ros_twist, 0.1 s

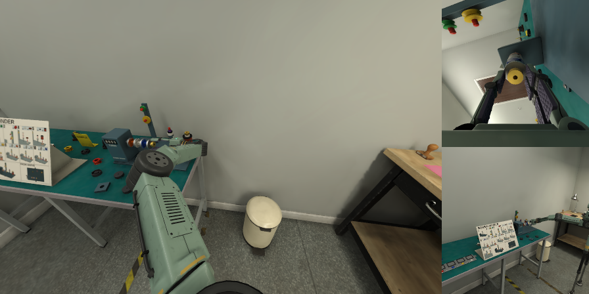R 823 441 115, 1 100 0, -27 0 -96, 39. Base. Camera 243 12 554, 80 11 -58, 14 -99 0

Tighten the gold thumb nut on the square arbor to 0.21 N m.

twist: {linear: {x: 0.008, y: 0.000, z: -0.003}, angular: {x: -0.05, y: -1.22, z: -0.01}}
gripper: {position: 0.039}
cmd_vel: {linear: {x: 0.000, y: 0.000}, angular: {z: 0.00}}
